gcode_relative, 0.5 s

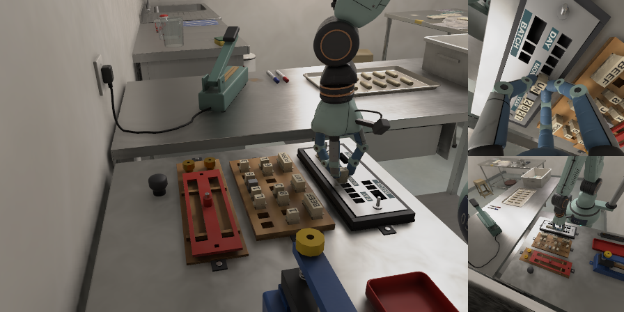R 316 -109 42, -9 1 -100, 99 9 -9, 11, tips 0 -25 149, 6 4 144, -6 4 144. Base. Camera 560 527 420, -6 -89 -46, -100 8 -3

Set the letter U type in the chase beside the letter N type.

G91 G1 X0.0 Y-0.1 Z-9.2 A0.0 B0.0 C0.0 S0.0
